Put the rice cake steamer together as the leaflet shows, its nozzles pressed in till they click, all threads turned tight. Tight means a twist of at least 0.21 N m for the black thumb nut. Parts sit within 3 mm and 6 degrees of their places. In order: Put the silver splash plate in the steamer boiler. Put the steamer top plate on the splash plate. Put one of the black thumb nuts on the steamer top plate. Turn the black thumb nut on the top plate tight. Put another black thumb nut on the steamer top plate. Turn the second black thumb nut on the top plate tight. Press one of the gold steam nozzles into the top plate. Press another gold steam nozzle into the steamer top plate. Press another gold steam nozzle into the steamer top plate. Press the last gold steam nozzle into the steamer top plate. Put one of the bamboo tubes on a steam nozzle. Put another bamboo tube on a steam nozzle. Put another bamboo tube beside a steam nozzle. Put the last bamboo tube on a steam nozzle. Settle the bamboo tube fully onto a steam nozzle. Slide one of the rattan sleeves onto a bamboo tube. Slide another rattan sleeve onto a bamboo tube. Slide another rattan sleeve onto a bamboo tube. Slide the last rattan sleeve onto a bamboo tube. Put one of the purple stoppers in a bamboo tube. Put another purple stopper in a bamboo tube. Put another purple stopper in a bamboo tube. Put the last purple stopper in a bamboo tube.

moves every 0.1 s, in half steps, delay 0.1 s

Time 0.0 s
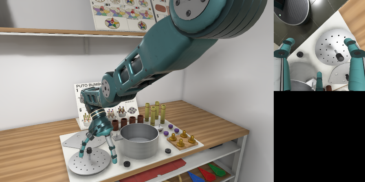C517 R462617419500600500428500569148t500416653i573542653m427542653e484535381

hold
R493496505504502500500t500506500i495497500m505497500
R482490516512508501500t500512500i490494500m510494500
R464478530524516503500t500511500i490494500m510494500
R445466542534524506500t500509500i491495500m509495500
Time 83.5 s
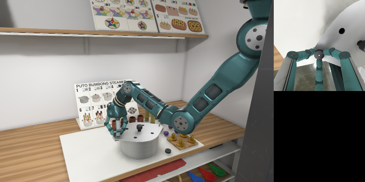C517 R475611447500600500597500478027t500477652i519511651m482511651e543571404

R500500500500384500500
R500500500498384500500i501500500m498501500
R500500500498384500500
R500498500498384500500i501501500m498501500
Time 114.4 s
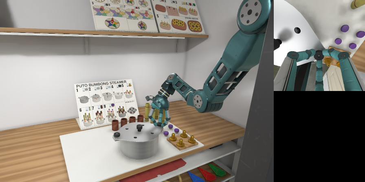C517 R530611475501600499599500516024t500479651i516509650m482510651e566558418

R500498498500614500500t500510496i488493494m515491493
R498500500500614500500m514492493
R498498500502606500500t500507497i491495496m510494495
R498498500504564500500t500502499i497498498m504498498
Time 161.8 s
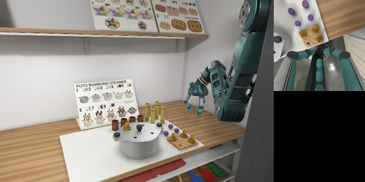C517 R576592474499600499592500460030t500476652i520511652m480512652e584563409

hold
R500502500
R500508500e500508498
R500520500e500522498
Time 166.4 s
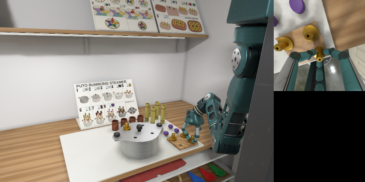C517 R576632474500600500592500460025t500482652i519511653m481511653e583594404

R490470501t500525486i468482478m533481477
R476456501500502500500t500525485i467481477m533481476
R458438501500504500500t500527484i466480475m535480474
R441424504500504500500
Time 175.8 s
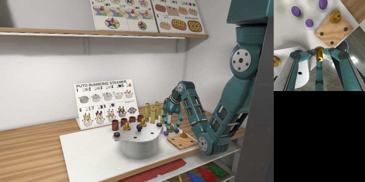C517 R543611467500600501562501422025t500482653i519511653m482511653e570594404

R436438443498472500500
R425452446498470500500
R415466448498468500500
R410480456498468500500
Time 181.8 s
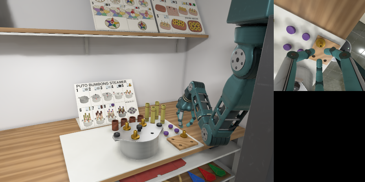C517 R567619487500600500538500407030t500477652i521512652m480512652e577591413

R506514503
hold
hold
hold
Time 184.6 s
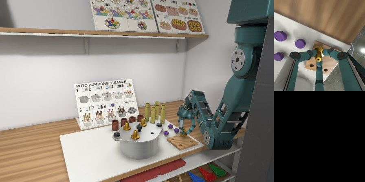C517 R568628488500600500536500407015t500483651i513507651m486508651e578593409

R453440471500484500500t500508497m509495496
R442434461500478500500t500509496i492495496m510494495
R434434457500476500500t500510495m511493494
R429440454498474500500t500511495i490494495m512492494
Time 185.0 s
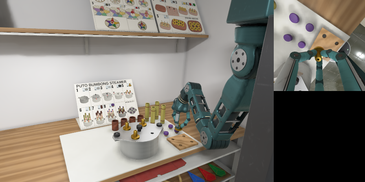C517 R557615481500600501549501413014t500483652i511506650m486508651e575593409

R425446452498472500500t500512494i490494494m512492493
R421454449498470502500i489493493m513491492
R417462447498468502500t500513493i488492492m514490491
R416474445498468500500t500514493i487492492m515490490
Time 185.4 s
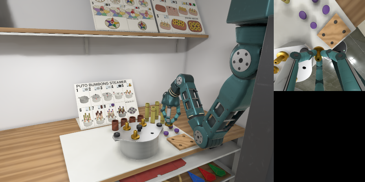C517 R540605470500600501566500425013t500483651i511506650m487508651e569592410

R418484445500468500500t500515493i486491492m516489490
R425496452500472502500t500516492i485491491m517488489
R436508459498476502500i485490490m517488488
R459514473498484500500t500517491i484490489m518487488
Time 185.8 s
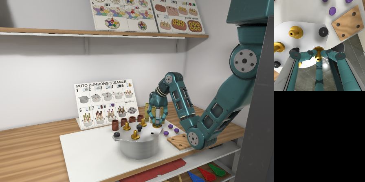C517 R523602459500600501581500442012t500483651i511506650m487508651e562591408

R479514486500492500500t500518490i483489488m519486487
R494508495500498502500t500519490i482489488m520486486
R500502500t500520489i481488487m521485485
Rt500520488i481487486m521485484
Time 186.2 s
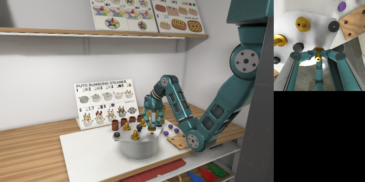C517 R519605456500600500584500446012t500484651i510506650m487508651e560592406

Rt500521487i480487485m522484483
Rt500522487i479486484m523483482
Ri478486484m524483482
Rt500523486i478485483m525482481
Rt500524486i477485482m525482480
Rt500524485i476485481m526481479
Ri477485481m526481479
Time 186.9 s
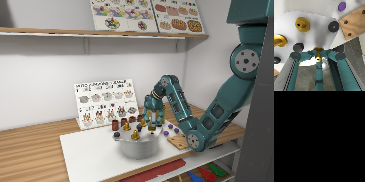C517 R519605456500600500584500446012t500484651i510506650m487507650e560592406

Ri477485482m525481479
R504506498496500502500i477485482m525481479
R506510499494500503500i477484482m526481479
R504512500t500525485i477484482m526480479
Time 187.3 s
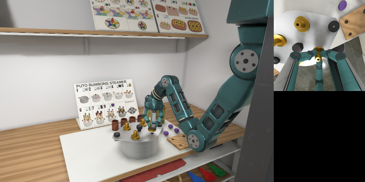C517 R519606456499600498584500446012t500484651i510506650m487507650e561592406

R502514500i477484482m526480479
R500516500i477484482m526480479
R500516500i477484482m525480479
R500520500t499524485i477484482m525480479
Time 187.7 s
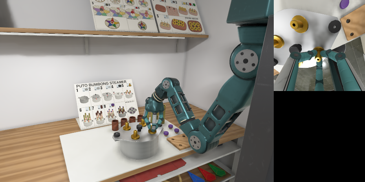C517 R519608456498600498584500446011t500484651i510506650m487507650e562592405

R500524500i477485482m525480479
R502526498i477484482m525480479
R502530498i478485483m525480479
R500522500t500524486i474485479
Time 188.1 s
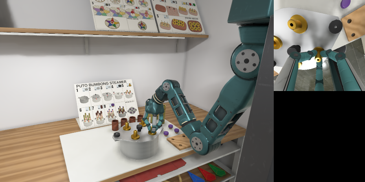C517 R519610456498600499584501446011t500484651i510506649m487507650e563593404

R500522500
R500522500496500498500
hold
Rt500518491i480488486m522487486
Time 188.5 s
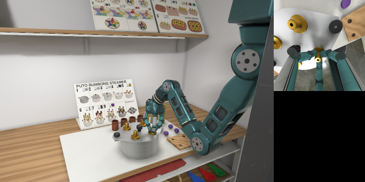C517 R519610456497600498584502446011t500484650i510506649m487507650e563593403

R500512500t500506497i493496496m508495496
R500504500t500499500i500500501m500500501
R500504500t500499500i501500500m499500500
R500504500t500499500i501501500m499501500
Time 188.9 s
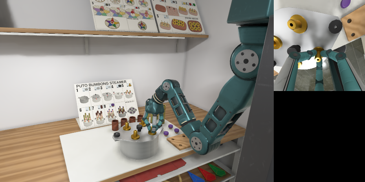C517 R519610456498600498584500446014t500482651i511506650m486508651e563593404

Rt500499500
R500498498m500500499
R500486500
R500470504t500499499i501500499
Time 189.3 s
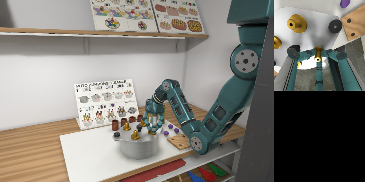C517 R520610456498600497584500446017t500480651i512507650m485509650e563593404

R500454516500502500500
R502448534500506500500t500499500i501501500m499500500
R505462563500510500500i502501501
R509482587500514498500t500497501i506504502m496502501
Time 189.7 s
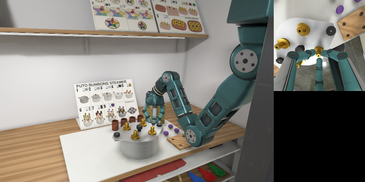C517 R520600461498600497583500444019t500480650i513507649m484509650e560590411

R509494600502516498500t500496502i507504503m495503502
R509498604502516500500t500495501i508504502m494503502
R511500606502518500500
R511500606504518498500t500497501i504503501m497502501
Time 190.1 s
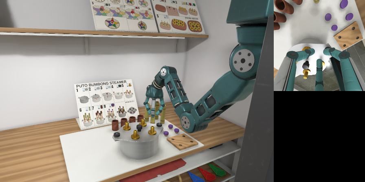C517 R522599483499600497575499434031t500475652i520511652m479512652e558582424

R511500606504518498500
R508500608504518498500t500497500i503502500m497502500
R508500608504518498500i502501500
R509502604504516500500i502501500
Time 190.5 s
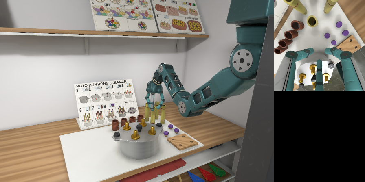C517 R524599507500600498566499425038t500472653i523514652m477514652e557571436

R510506594504514500500t500499500
R508510577504512500500
R505512551504508500500
R501514526504504500500
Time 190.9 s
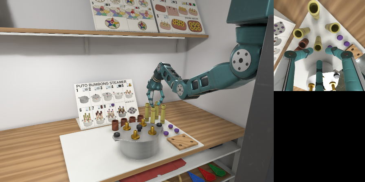C517 R526600525500600499558499418041t500471652i525514652m475514652e556555448

hold
R500504502
hold
hold
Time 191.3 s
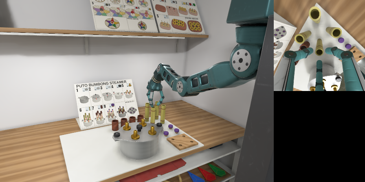C517 R526602527500600500557500418041t500471652i525514652m475514652e556552450

hold
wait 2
R498508498
R498516498
R498530498
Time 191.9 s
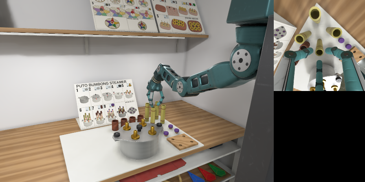C517 R526603527500600501557501418041t500471652i525514652m475514652e556553450

R498538498
R500534498
R500522500
R500512500
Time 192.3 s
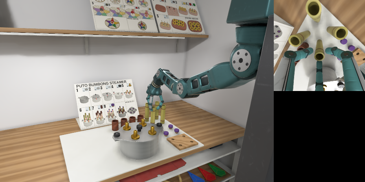C517 R526610527500600500557500418041t500471652i525514652m475514652e556554449

hold
hold
Rt500502500i498499500m502499500
Rt500504500i496498500m504498500
Rt500505500
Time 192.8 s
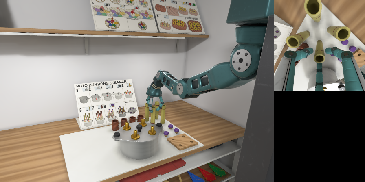C517 R526611527500600501557501418039t500472652i524514652m476514652e556554449

Rt500504500i496498500m504498500
Rt500504500i496498500m504498500
Rt500504500i496498500m504498500
Rt500503499i496497498m504498498
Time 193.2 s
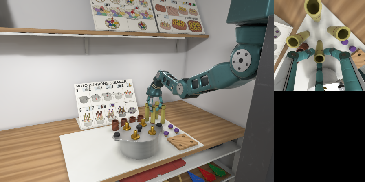C517 R526611527500600501557501418028t500477652i520511652m480511652e556554449

Rt500510496i487493494m513493494
R500498500t500516492i480488488m520489488
R500482500m519489489
R498464496i482489490m518490490
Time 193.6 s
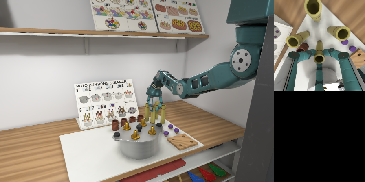C517 R526611527500600500557501418023t500480651i517510651m483510651e556554449

R488446481500496500500
R474438461498490500500i481489489m518489490
R460442439498484498500
R450450422500480498500
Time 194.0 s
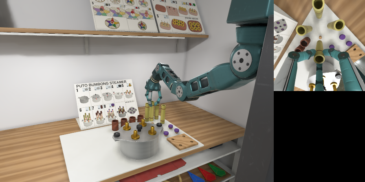C517 R522599521500600501561501421023t500480651i517510651m483510651e555557447

R445454414500478500500
R443456413498478500500
R443458413498478500500
R443458413498476500500
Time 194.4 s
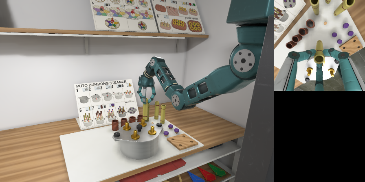C517 R510589503500600502573501432023t500480651i517510651m483510651e550564439

R443456411496476500500
R443456411496478500500
R441456411498478500500
R443460415498476500500
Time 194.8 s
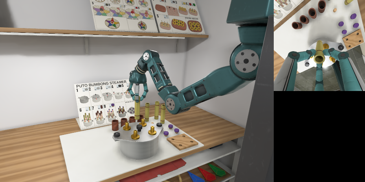C517 R498580484500600501584501445023t500480651i517510651m483510651e542566434

R448466422498478500500
R457476433498482500500
R473490455500488500500
R486502478
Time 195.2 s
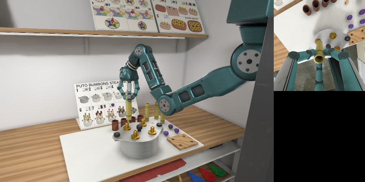C517 R487573468500600501591501458023t500480651i517510651m483510651e534565428

R495506493498498500500
hold
hold
hold
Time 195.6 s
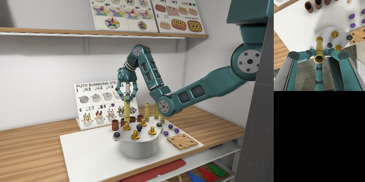C517 R486574466500600500592500460023t500480651i517510651m483510651e533565427

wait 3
R500502500
R500506502
R500508502
R500508500
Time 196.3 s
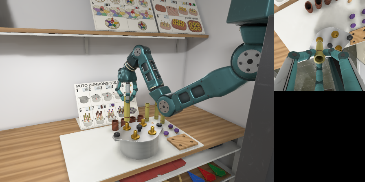C517 R486575466500600500592500460023t500480651i517510651m483510651e533566427

R500512500
R500516500
R500520500
R502522500
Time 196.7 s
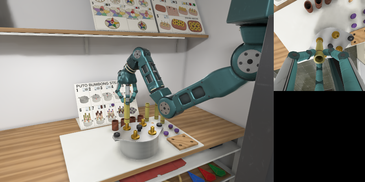C517 R486577466500600500592500460023t500480651i517510651m483510651e534567426

R502526500
R502524500
R502520500
R500512500
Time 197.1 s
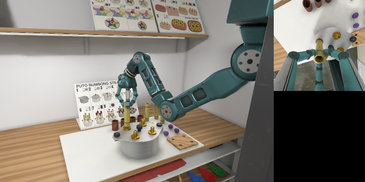C517 R486583466500600500592500460023t500480651i517510651m483510651e535570424

R500506500
hold
hold
hold
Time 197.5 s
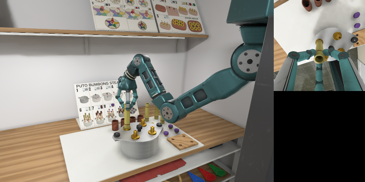C517 R486584466500600500592500460024t500480651i517510652m483510651e536571423

Rt500508497i490494496m509494496
Rt500501500i499500500m501500500
Rt500499500i501500500m499500500
Rt500498500i501501500m499501500
R500500500t500498499i501501499m499501499
Rt500498499i502501499m498501499
Rt500494500i506503500m495503500
Rm495503501
Rt500496501
